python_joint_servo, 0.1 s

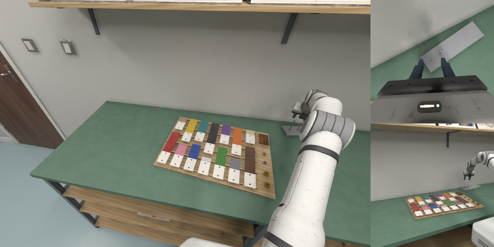R joints 24 59 49 1 38 -1, 838 -337 131, 50 -21 -84, -39 -92 0, 44. Torso joints 507. Base. Camera 7 166 698, 75 15 -65, 19 -98 0
arm.servo_j([0.411, 1.033, 0.859, 0.015, 0.671, -0.019])
arm.gripper.move(0.044)
torso.move(0.507)
base.move(0.000, 0.000, 0.000)

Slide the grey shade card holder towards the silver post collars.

arm.servo_j([0.407, 1.063, 0.826, 0.011, 0.674, -0.013])
